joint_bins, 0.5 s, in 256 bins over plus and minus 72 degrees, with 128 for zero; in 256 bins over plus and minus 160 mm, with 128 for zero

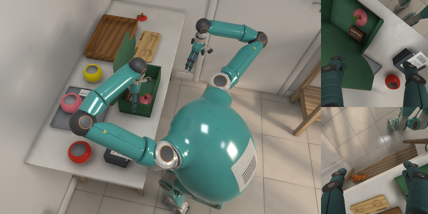R joints 125 126 -69 134 120 -101 -50, 309 -379 957, 1 0 -100, 0 100 0, 126, tips 0 -75 146, 12 74 147, -12 74 147. L joints 151 62 -76 120 -65 95 -121, 395 72 1019, 23 3 -97, -81 55 -17, 126, tips 0 75 146, 12 -74 146, -12 -74 147. Torso joints 332. Base. Camera -128 566 1968, 32 -46 -82, -79 -61 3

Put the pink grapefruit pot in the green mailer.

128 128 128 128 128 128 128 255 128 128 128 128 128 128 128 128 128 129 165 131 148 139 128 148 255 128 128 128 128 128 128 128 128 128 127 128 128 128
